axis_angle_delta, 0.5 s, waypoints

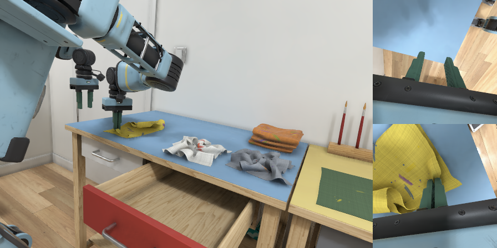R 451 28 802, 0 0 -100, -91 41 0, 2. L 435 213 864, 0 0 -100, -100 -1 0, 40. Base. Camera -200 -667 1058, 85 47 -23, 50 -86 9

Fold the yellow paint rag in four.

right position: 0.0 -1.4 3.0; rotation: 0.00 -0.01 -1.00 12.8; gripper: 0.0
left position: 0.0 0.0 0.0; rotation: -0.19 -0.49 0.85 0.9
base: 0.0 0.0 0.0
